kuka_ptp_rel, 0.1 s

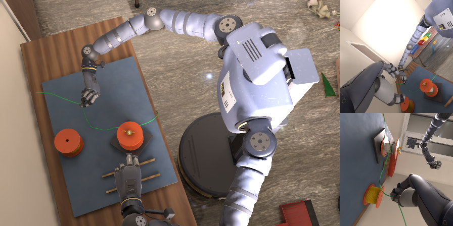R joints 69 35 -83 53 -21 60 16, 686 -130 948, 67 59 -46, -61 78 13, 0, tips 15 43 125, 24 49 125, 7 49 126, -10 43 56, -22 42 51. L joints 80 61 -49 86 139 -85 -63, 500 248 1230, 13 -48 -87, 11 87 -47, 55, tips 15 -12 124, 24 -82 125, 7 -82 125, -10 -40 66, -21 -39 60. Torso joints 713. Base. Camera 429 506 2355, -7 -36 -93, -99 15 1

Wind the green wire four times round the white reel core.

R: PTP_REL {A1 0.04, A2 -0.11, A3 -0.05, A4 -0.06, A5 -0.04, A6 -0.06, A7 0.06}
R: SET_thumb({thumb_x -1.7, thumb_y -6.8, thumb_z 2.9})
R: SET_index({index_x 1.2, index_y 3.0, index_z 0.9})
R: SET_middle({middle_x 0.7, middle_y 3.2, middle_z 2.0})
L: PTP_REL {A1 -0.06, A2 0.02, A3 0.01, A4 -0.19, A5 0.05, A6 -0.12, A7 -0.16}
L: GRIP(55.6)
